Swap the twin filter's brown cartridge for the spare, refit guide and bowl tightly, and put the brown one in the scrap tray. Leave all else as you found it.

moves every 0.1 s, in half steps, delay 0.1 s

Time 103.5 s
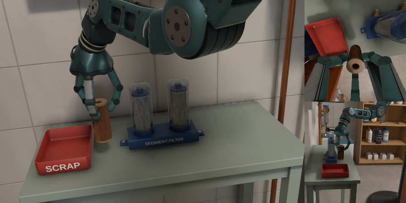C524 R460579423501600500582499443034t500475651i523513652m479512652e513519360

R423492511499498503500
R444494506
R472498502
R493500500
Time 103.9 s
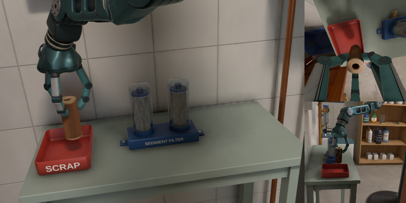C524 R443577425500600499583500444034t500475651i523513652m479512652e500502368

hold
hold
hold
hold
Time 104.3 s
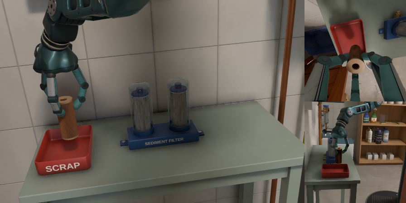C524 R442577425500600500583500444034t500475651i523513652m479512652e499501369

hold
R500508500i463480474e502512499
R500524500i463480474e499528498
R502542499i463480474e500540500
R501550502i463480474e497536502
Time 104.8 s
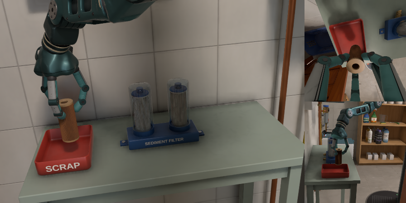C524 R442579425500600500583500443034t500475651i523513652m479512652e499503369

R499550503i463480474e496532505
R498546501i463480474e497538502
R500536500i463480474e504554495
R500518500i463480474e504542492
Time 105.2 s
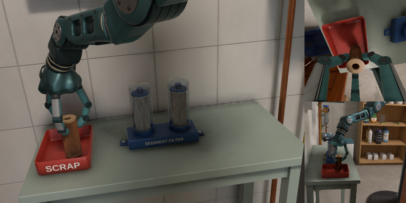C524 R442591426500600499582500443034t500475651i523513652m479512652e498512369

Ri463480474e502516496
Ri463480474m537480474
Ri463480474m537480474
Ri463480474m537480474
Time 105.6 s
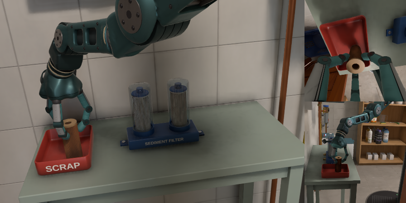C524 R441593426500600500583500443034t500475651i523513652m479512652e499517369

Rt500527485i464481475m535481475
Rt500514494i481490491m519490491
R502502499t500499500i500500501m501500500
Ri501500500m499500500
R502500499t500499500i501501500m499501500
Rt500499500i501501500m499501500
R500498500t500497500i502501500m498501500
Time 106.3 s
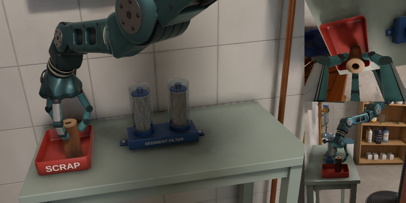C524 R442593426500600500583500444039t500473652i525514653m477514652e499517368

R500482500t500490500i508505500m491505500
R502458499502500499500t500484500i513507500m486508500
R506434494t500482501i515509500m484509500
R511416488t500488501
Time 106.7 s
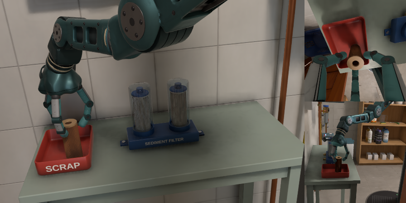C524 R442588426500600500583500443055t500463652i531518653m470518652e500520367

R519412478
R528414469t500499500
R533430466
R530450470
